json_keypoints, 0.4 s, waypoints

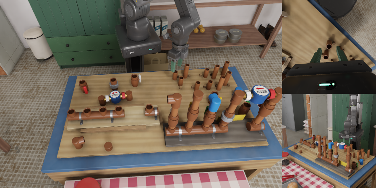R 440 114 101, 0 0 -100, -54 84 0, 49. Base. Camera 1144 -236 763, -65 14 -75, 25 97 -3
{"arm": {"points": [440.7, 114.7, 221.2, 459.3, 85.3, 101.3, 421.6, 143.5, 101.2]}, "base": [0.0, 0.0, 0.000]}

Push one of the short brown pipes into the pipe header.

{"arm": {"points": [440.4, 115.3, 209.2, 459.3, 86.3, 89.1, 421.6, 144.5, 89.2]}, "base": [0.1, -0.1, -0.001]}
